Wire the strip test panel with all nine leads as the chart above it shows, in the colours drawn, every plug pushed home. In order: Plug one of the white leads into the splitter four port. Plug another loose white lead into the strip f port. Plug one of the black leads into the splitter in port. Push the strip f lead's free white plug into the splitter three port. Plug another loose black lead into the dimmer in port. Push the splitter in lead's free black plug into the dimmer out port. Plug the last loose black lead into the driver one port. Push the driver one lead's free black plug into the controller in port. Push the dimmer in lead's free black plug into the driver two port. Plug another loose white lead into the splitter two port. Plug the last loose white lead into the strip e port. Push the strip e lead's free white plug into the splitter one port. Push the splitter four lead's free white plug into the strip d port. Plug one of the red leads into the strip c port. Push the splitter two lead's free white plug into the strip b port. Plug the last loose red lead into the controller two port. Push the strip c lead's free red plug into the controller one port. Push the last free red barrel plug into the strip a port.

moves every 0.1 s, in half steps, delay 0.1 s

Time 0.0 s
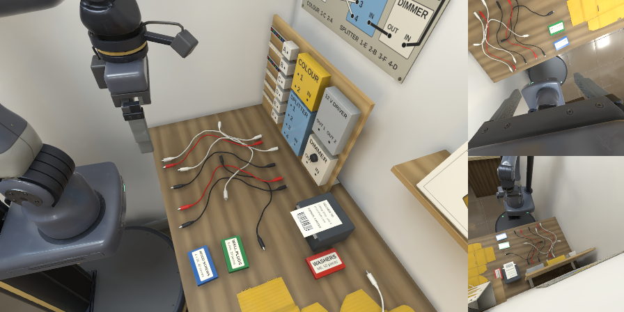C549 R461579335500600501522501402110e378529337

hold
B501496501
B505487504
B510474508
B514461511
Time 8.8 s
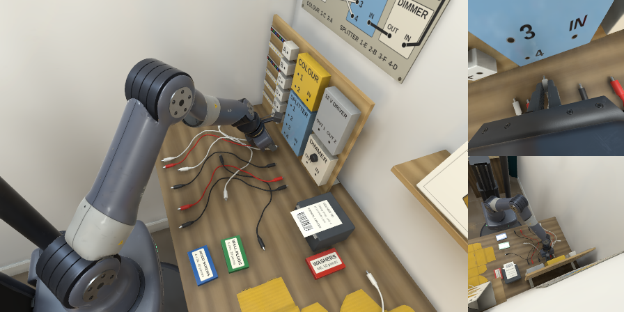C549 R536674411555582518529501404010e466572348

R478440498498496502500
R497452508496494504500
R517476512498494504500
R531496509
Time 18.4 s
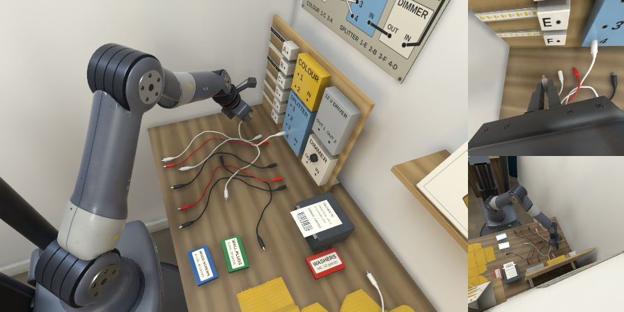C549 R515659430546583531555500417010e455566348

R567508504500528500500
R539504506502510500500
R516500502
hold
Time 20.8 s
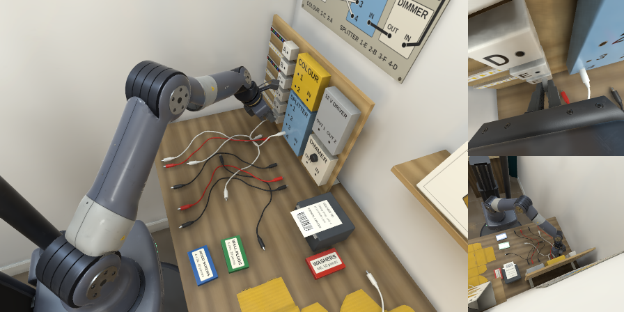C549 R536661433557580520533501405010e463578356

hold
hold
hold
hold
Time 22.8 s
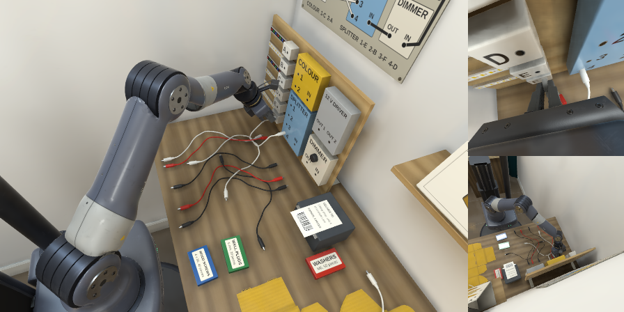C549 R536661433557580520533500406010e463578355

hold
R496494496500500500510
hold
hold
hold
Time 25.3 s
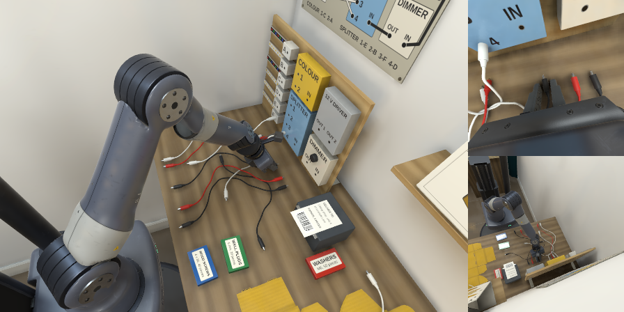C549 R535678392553582522538500408020e467566339

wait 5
R500500498500500500479
hold
hold
hold
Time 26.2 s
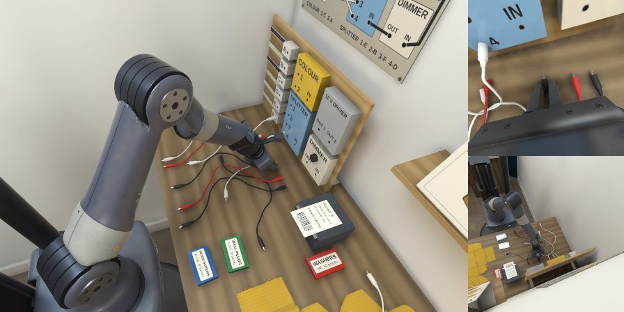C549 R535678392553582522538499408011e467566339

R498496498
R493486495
R485472493
R479458490
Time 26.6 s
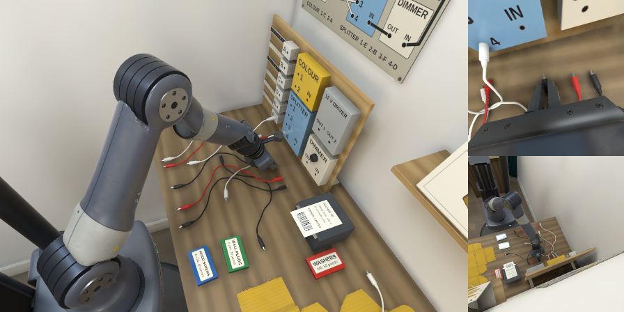C549 R535677392553582522538500408010e466565338

R475444490
R484434496500504502500
R496430504500508502500
R526446518498508502500
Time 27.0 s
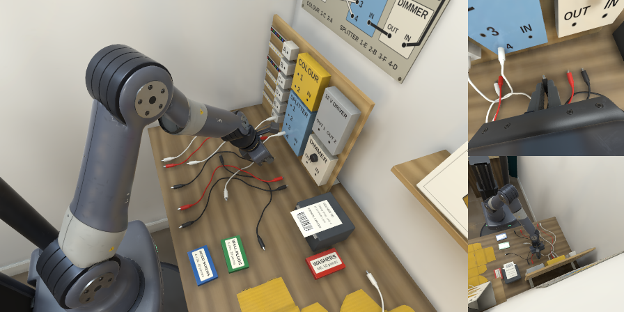C549 R530666391553582521537500407010e460559333

R555472527498506502500
R559494525
R542502514
R523500506
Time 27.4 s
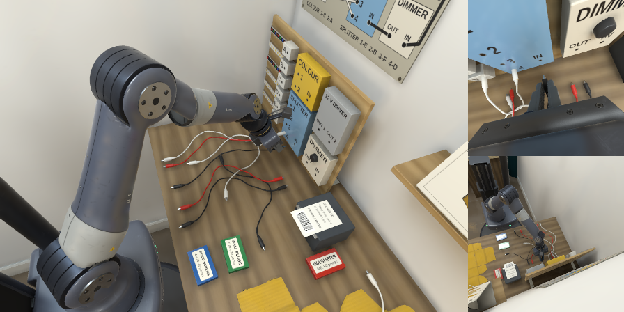C549 R539659396552583518533499406010e462561334

R510500501
R502500498
hold
hold
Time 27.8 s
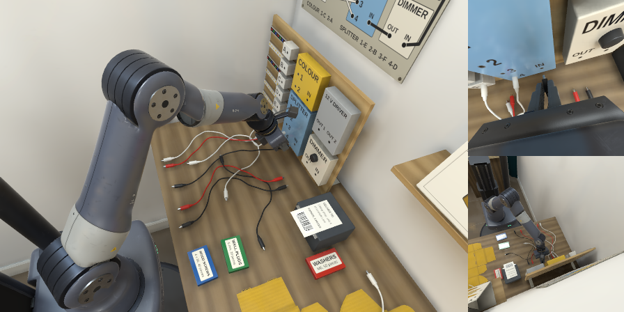C549 R542659397553583518533500406010e464562335

R506498499502502500500
R514498503
R516500504502502500500
R514498503
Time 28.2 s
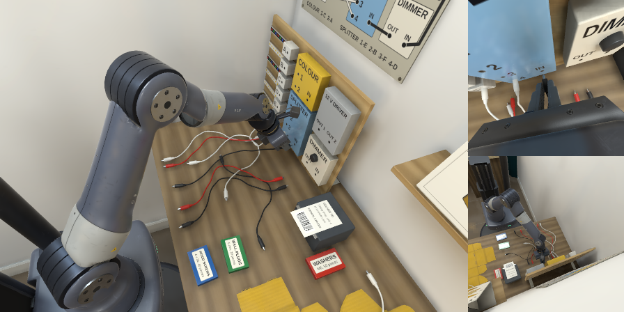C549 R544659398553583518532500405010e465563336

R512498501
R512498503
R514498503
R518500502
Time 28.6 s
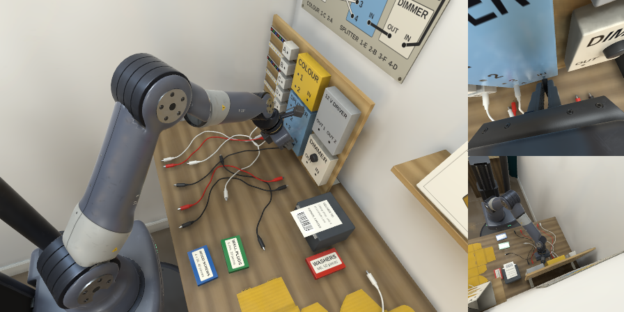C549 R547659398553583518532501405010e467564337

R522500504
R523502506
R520504504
R518504504
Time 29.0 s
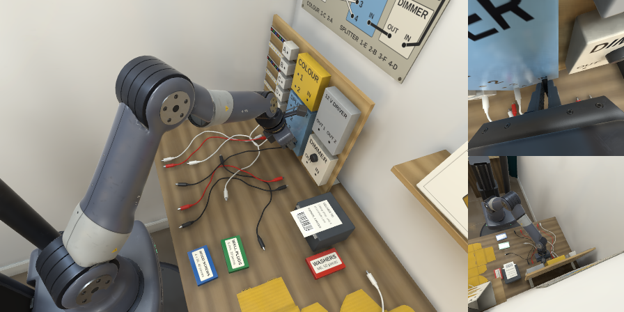C549 R548659399551584518532500405010e468566337

R508500501
R498496498
R496496496
hold
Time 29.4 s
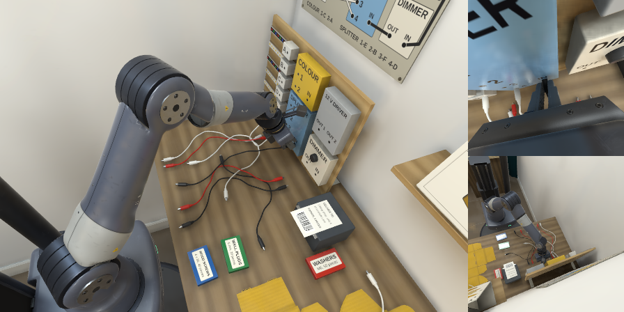C549 R548659399552583518532501405010e468565337

hold
R498496496500500500510
hold
R498496496
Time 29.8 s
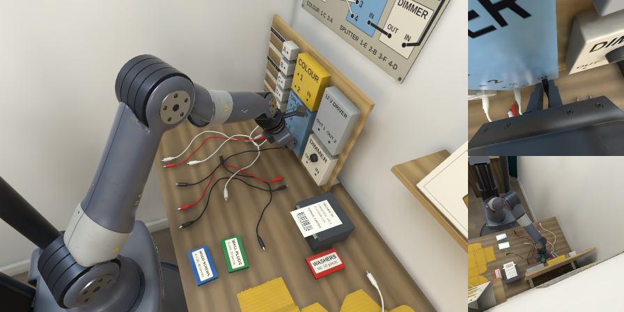C549 R548659399552583519532501405018e468565337

hold
R498496498
R487482493
R473464489500504500500
R456450482500514502500
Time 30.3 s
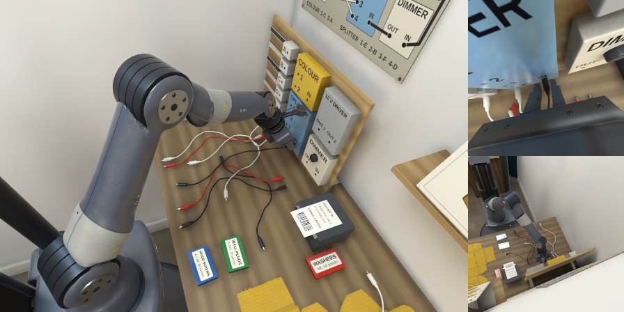C549 R547658398552583518532501405020e467564336

R439446474499528506500
R422448463499546512500
R407452457500562516500
R403460455500570518500
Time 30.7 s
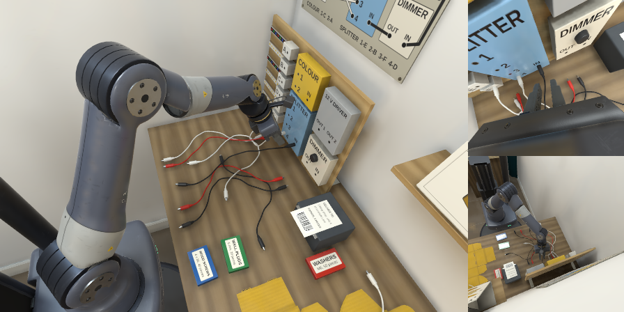C549 R534647393551586507512501401020e457557331

R401466453502576518500
R405482453503580512500
R413500456503582506500
R426522463498582500500
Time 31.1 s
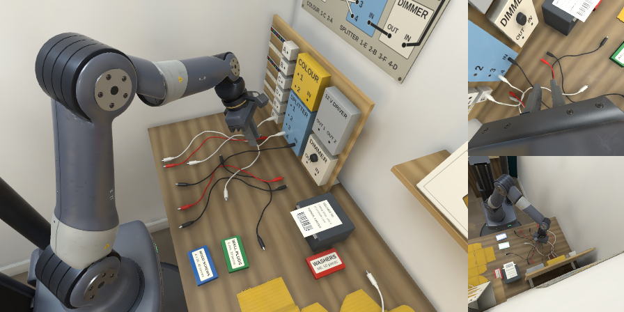C549 R514641383539591484459501409020e449553329

R441542467494582497500
R451562471487582493500
R459576472483580492500
R467586469481570494500
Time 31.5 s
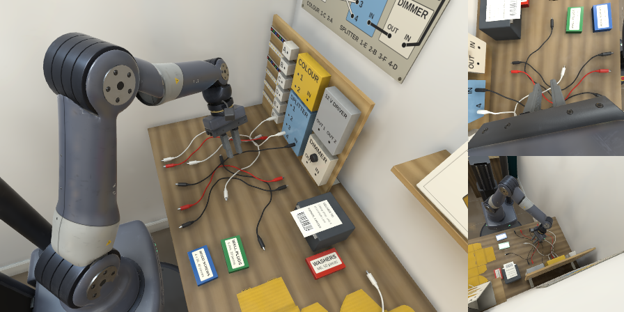C549 R499651376522588457410500456020e452559339

R475588464484560496500
R485570465490538497500
R494544474496516500500
R496522484500506500500
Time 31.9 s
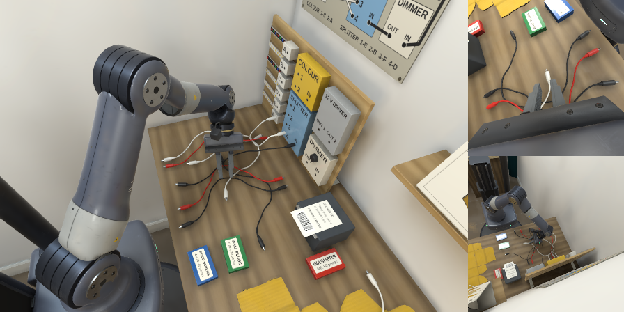C549 R495666370506582443401500489020e457566346

hold
R500500498
hold
hold
hold
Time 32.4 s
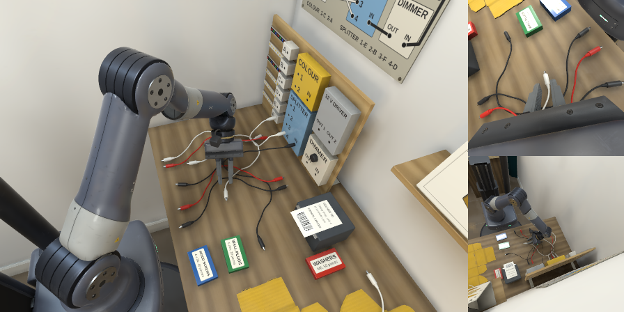C549 R494670368505582443400500492020e458567347

R499510490
R500520484
R502528480
R502530480500500502500
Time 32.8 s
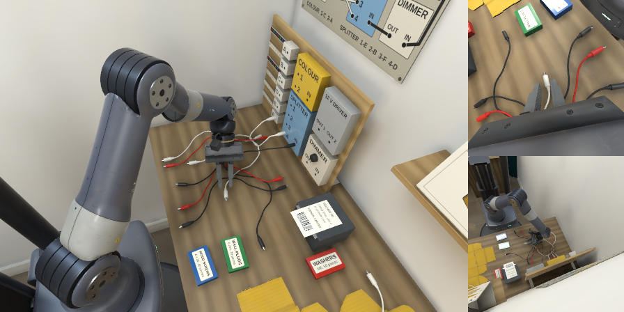C549 R495672366505582443400500492020e459567347

R500526484
R501518490
R499510492
hold
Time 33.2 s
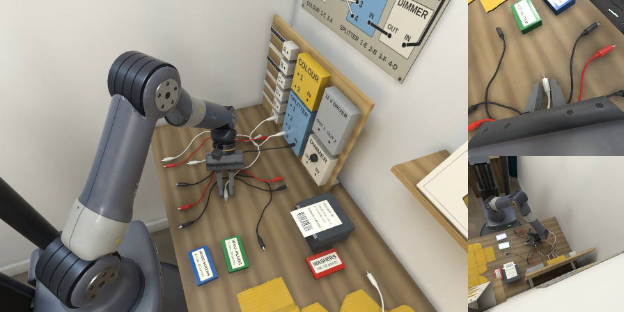C549 R495678363504582443400499492020e461569348

hold
hold
R500498498500500500479
hold
hold
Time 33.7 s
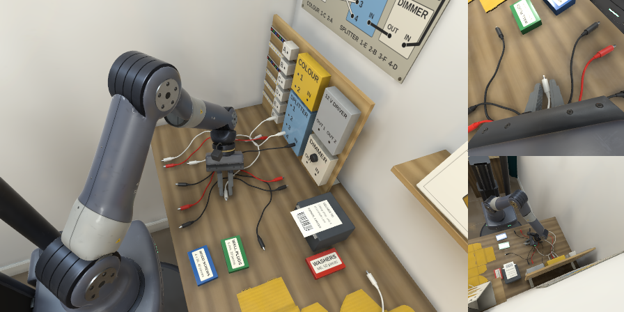C549 R495678363504582443400499492011e461569348

hold
hold
hold
R500490502
R499474510
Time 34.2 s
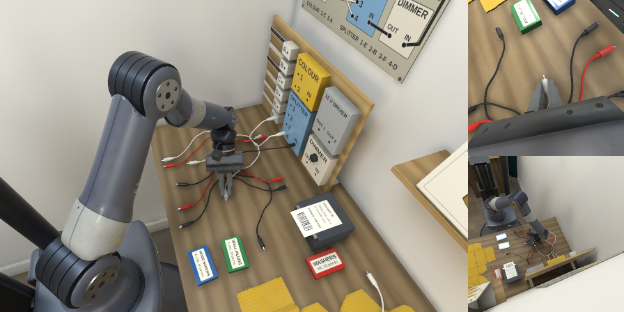C549 R495678363504582443400499492010e461569348

R498454516500498500500
R498440522502494500500
R501432530504478500500
R502432538506456501500
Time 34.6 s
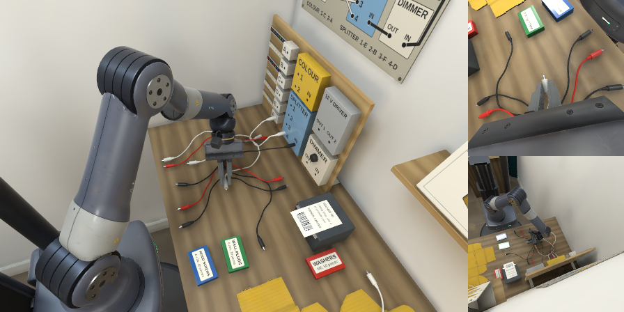C549 R495667368506583444401500488010e458566346

R502438542506438501500
R502444542508428503500
R508452543508422503500
R518460546506422503500
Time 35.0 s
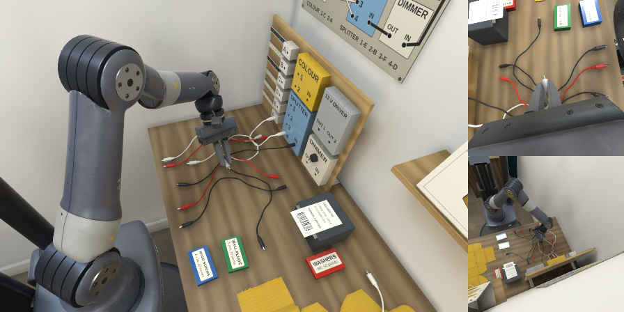C549 R495655377529586457417500444010e449559340

R533468553502422504500
R546476558500422500500
R558486563500424498500
R573492567500422496500
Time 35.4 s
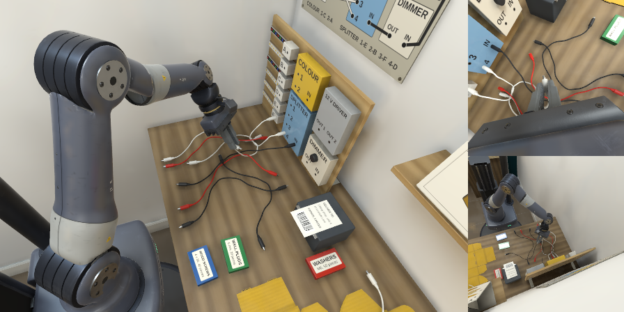C549 R503649389546587481462500408010e445555335

R583500566499426494500
R587504566501432492500
R586508560501442492500
R587512552501454494500
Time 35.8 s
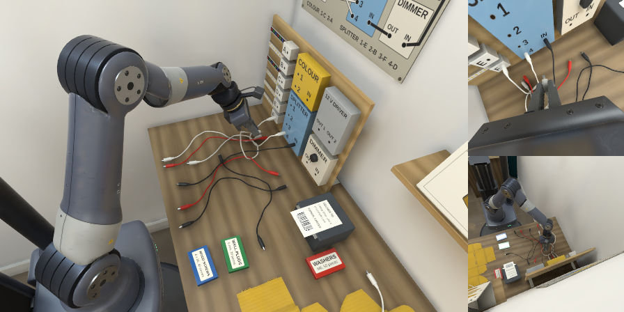C549 R521649404553584507514500401010e451557337

R576512541502470496500
R559510525502486498500
R533506511502496500500
R512502503
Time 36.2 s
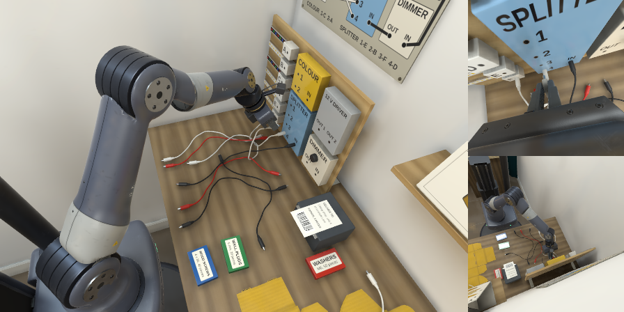C549 R535651413553583518533500405010e460564341

hold
R500498498500500500500
hold
R500498496
R500498496
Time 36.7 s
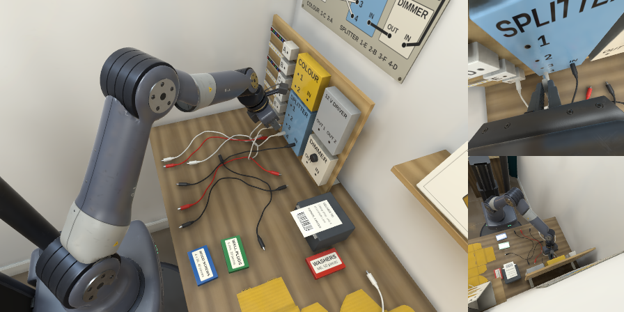C549 R536652413553583518533500406010e461565342

hold
hold
R506498499
R512498501502500500500
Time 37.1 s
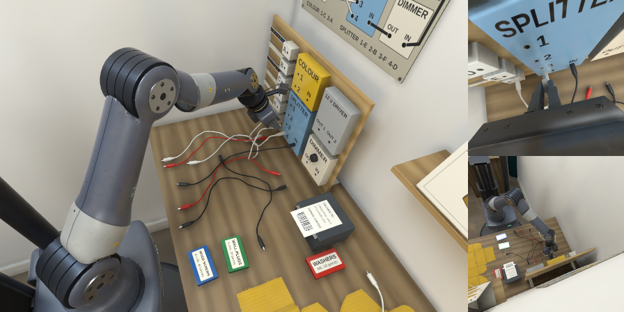C549 R536652413553583518533500406010e461565342

R516500500
R514498501
R512498503
R512496503
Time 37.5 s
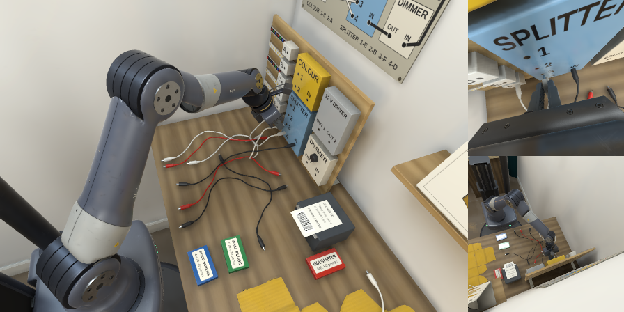C549 R540652414553583519533501406010e463566342

R514498503
R516498502
R520500502
R522502504
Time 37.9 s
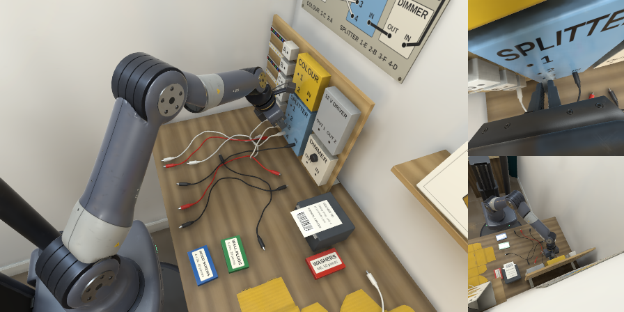C549 R542652415552584519533501406010e464568343

R520504502
R516504502
R506500497
R495496494
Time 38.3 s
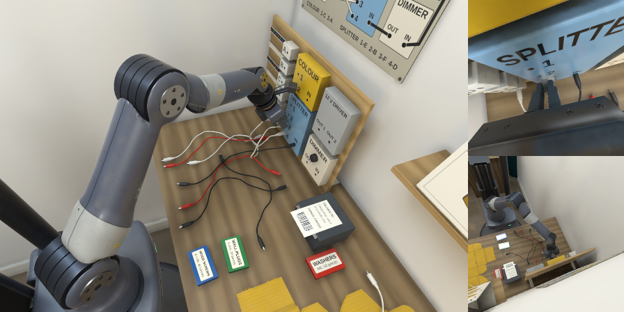C549 R542652415552584518533501406010e465569344

R493496495
hold
hold
R495494492500502500510
hold
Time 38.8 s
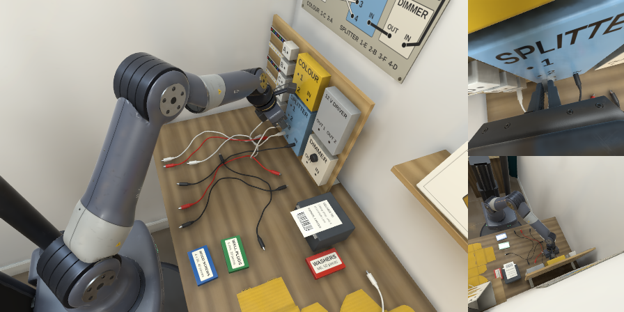C549 R542652415553583519533501406010e465568343

R495494494
hold
R493492495
R483474490
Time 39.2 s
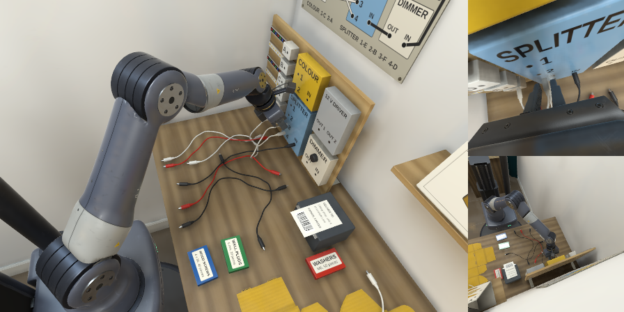C549 R542651415553583519532501405020e464567343

R473458472
R469450449500498500500
R471460422
R479478402500498498500
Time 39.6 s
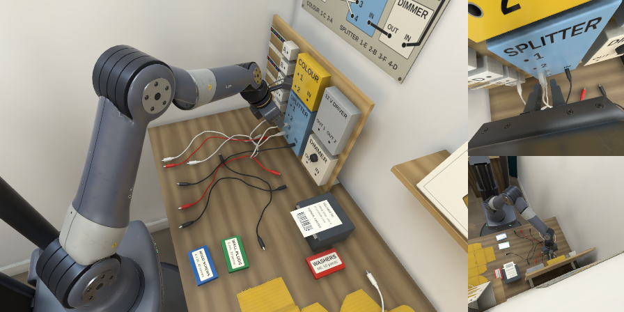C549 R537644409553583519533501406020e459561337

R484504393500496498500
R486528395
R487548403500498500500
R489562411500498500500
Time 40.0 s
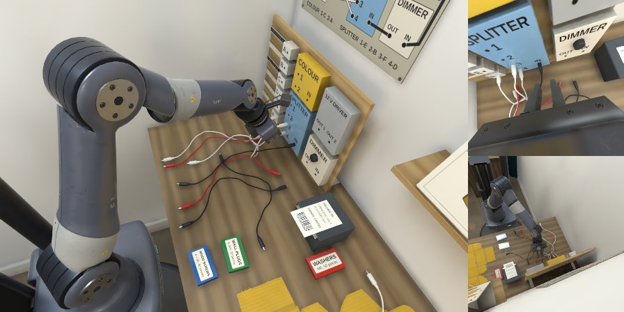C549 R533645387553582520535501406020e453552323

R495576422500498500500
R504586433500498500500
R510578455
R514560479
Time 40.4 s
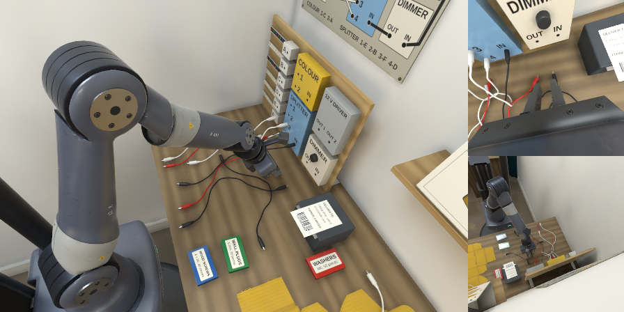C549 R533660370553582522537501407020e457552320

R514534495
R508514499
hold
hold
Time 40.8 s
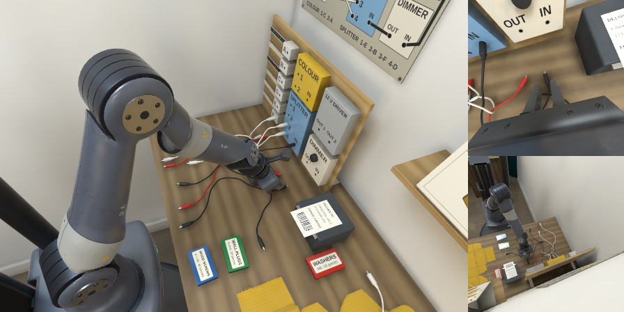C549 R535670368553582521537501407020e463556323

hold
hold
hold
R500498500
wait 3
R506510501500498500500
R512522503500496498500
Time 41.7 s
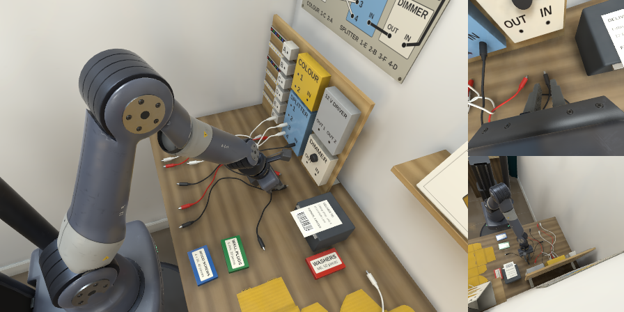C549 R536669368553582521537500407020e463556323

R516528504500496498500
R516530504500496500500
R515526505
R510518501
